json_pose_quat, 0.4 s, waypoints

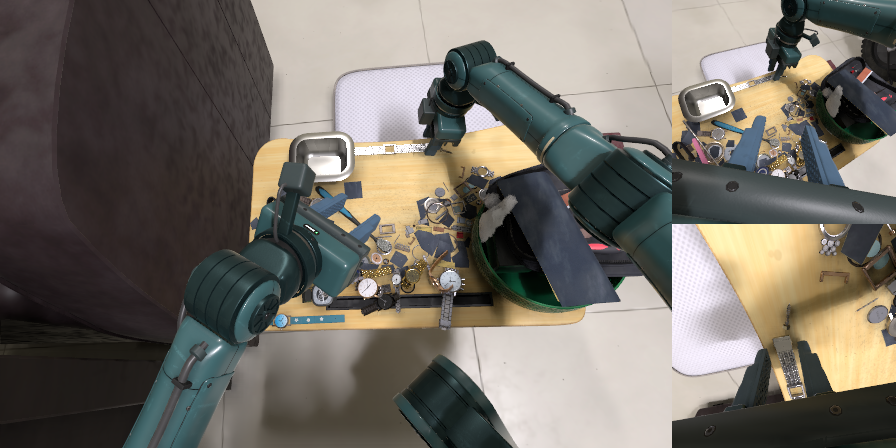R 489 -508 24, 12 12 -99, -70 71 1, 30. L 418 -238 267, 9 -74 -67, -99 -13 0, 40. Camera 274 -127 729, 31 -17 -94, -71 -70 -10
{"right": {"position": [0.489, -0.508, 0.024], "rotation": [0.077, -0.377, 0.922, 0.035], "gripper": 0.030}, "left": {"position": [0.418, -0.238, 0.267], "rotation": [0.269, 0.688, -0.602, 0.304], "gripper": 0.040}}

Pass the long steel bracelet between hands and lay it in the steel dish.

{"right": {"position": [0.489, -0.507, 0.009], "rotation": [0.077, -0.378, 0.922, 0.035]}}
